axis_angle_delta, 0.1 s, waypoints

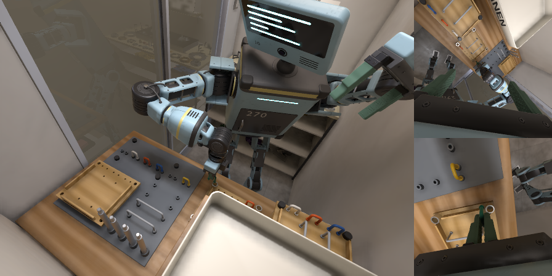R 384 -231 112, 0 -1 -100, -90 43 0, 7. L 499 9 582, 3 -43 -90, 23 -88 42, 110. Base. Camera 851 -291 780, -72 2 -70, -7 99 10

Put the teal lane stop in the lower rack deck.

right position: 2.5 7.3 -1.3; rotation: 0.31 0.05 0.95 2.1; gripper: 0.0
left position: -0.1 0.0 0.1; rotation: 0.90 -0.05 -0.43 0.4
base: 0.0 0.0 0.0
